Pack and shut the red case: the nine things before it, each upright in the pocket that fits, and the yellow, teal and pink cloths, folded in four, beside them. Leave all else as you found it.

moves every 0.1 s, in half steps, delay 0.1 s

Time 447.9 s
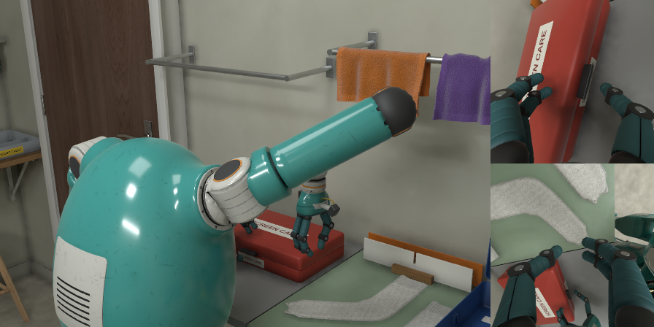C518 R537663596500600500421500439029t500476645i512523647m488523646e567567539 L494689662574564519464563431080t500552646i512449646m488461647e379672662

L495468503493500508500m500490500
L493470504492500506500
L490472503492500506500
L487472502492500506500
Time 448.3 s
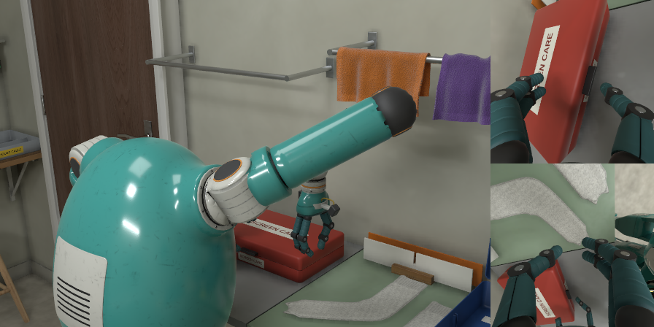C518 R537663596500600500421500439029t500476645i512523647m488523646e567567539 L492681663570570515460555427085t500552646i512449646m488450647e383668668

L486474503492500506500
L486474503492500506500
L486474503492500506500
L486474503493500508500
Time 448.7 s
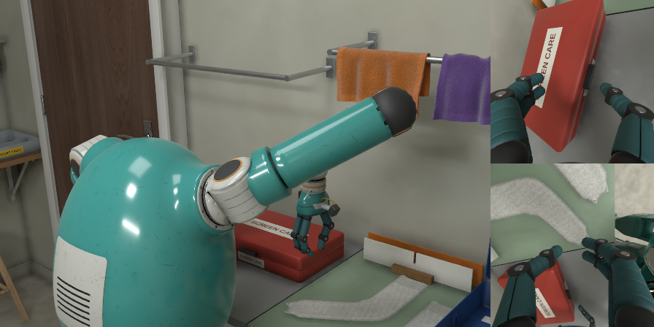C518 R537663596500600500421500439029t500476645i512523647m488523646e567567539 L489676663567573511458550424086t500552646i512449646m488449647e384664673

L484474504493500508500
L484474504494500505500e505486513
L485474501494500505500e504486512
L485474501492500506500e505482515
